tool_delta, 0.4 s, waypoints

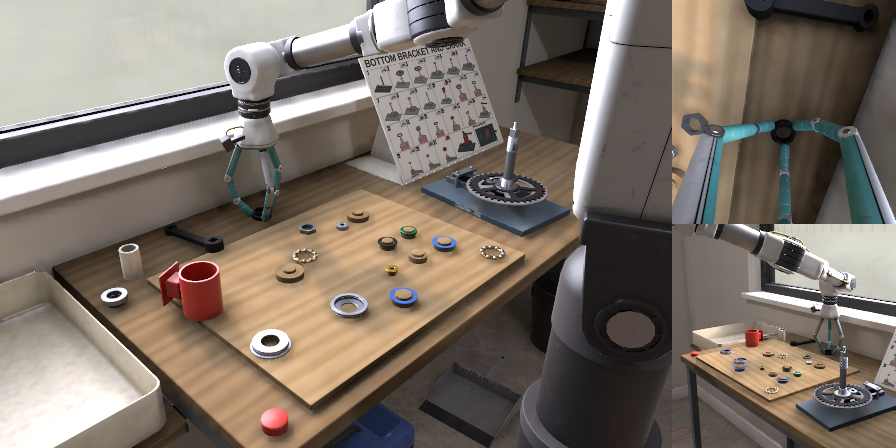R -151 521 1059, 0 100 0, -46 0 89, 32, tips 0 -23 199, 18 11 199, -19 12 199. Base. Camera 532, 0 46 89, 100 0 0

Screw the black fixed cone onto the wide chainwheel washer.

R501500496500500500486t500515495i481488493m519487493 B500500500
